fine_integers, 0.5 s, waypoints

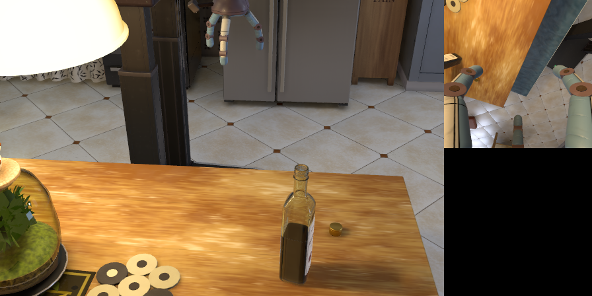R 234 -601 387, 1 -1 -100, 5 100 -1, 130, tips 0 -73 147, 63 36 147, -63 36 147. Camera 473 -1832 867, -18 83 -52, 98 20 -2
23446,-60080,38662,763,31337,-186,12998,0,-7302,14702,6323,3644,14720,-6322,3644,14720

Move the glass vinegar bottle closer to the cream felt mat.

28466,-68705,38960,10589,28432,-1853,9564,0,-5970,14668,4516,2588,14677,-4514,2588,14678
